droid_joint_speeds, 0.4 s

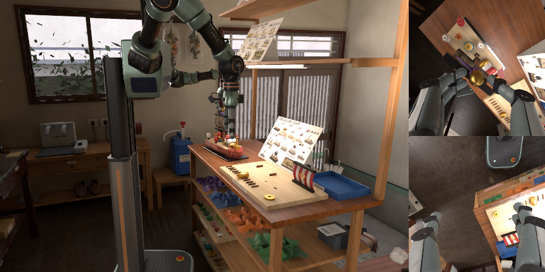R joints -28 137 122 116 -43 -58, 411 -361 363, 0 0 -100, 0 100 0, 126, tips 0 -75 146, 12 74 147, -12 74 147. L joints 6 68 96 69 -99 168, 430 532 316, 0 0 -100, 95 -31 0, 36, tips 0 27 146, 12 -26 147, -12 -26 147. Torso joints 880. Base. Camera 335 -1398 593, -2 97 -24, 100 2 -1

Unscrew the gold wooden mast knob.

[0.00, 0.00, 0.00, 0.00, 0.00, 0.00, 0.00, 0.000, 0.000, 0.000, 0.000, 0.000, 0.000, 0.000, 0.000, 0.000, -0.01, 0.02, 0.01, 0.02, 0.00, -1.01, 0.72, 0.000, 0.000, 0.000, 0.000, 0.000, 0.000, 0.000, 0.000, 0.000, 0.000, 0.000, 0.000, 0.000]
